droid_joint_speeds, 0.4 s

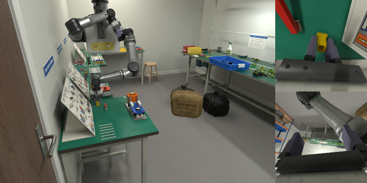R joints 103 -10 -64 122 89 -92 32, 207 166 532, 16 43 -89, -95 -16 -25, 94. L joints 48 10 -81 82 49 -85 -109, 452 -22 37, 0 1 -100, 1 -100 -1, 23. Torso joints 452. Base. Camera 1739 260 674, -92 3 -40, 4 100 -1

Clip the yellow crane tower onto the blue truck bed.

[0.00, 0.00, 0.00, 0.00, 0.00, 0.00, 0.00, 0.00, 0.00, 0.00, 0.00, 0.01, 0.00, -0.01, 0.00, 1.00, 0.000, 0.000, 0.000, 0.000]
